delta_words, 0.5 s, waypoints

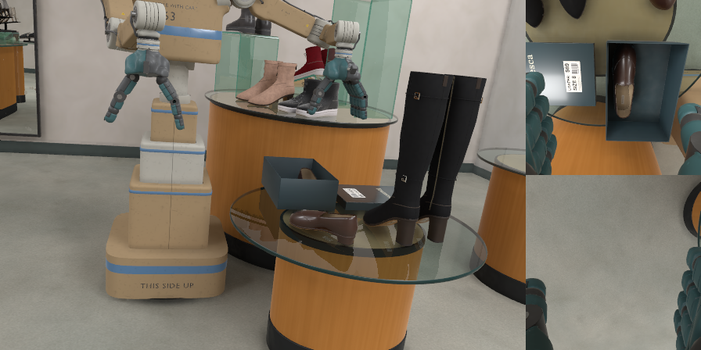R -305 216 1275, 0 100 0, 98 0 19, 156, tips 0 -96 181, 43 93 184, 14 93 184, -14 93 184, -43 93 184. L 281 190 1641, 0 100 -1, -98 0 -22, 154, tips 0 92 181, 43 -88 184, 14 -88 184, -14 -88 184, -43 -88 184. Camera 548, 3 27 96, 100 -9 0

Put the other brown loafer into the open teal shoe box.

R right 0 tipaway 0 L right 50 up 23 near 79 tipnear 2 ccw 8 tipright 9 close 39t500480500i500522500m500522500r500522500l500522500
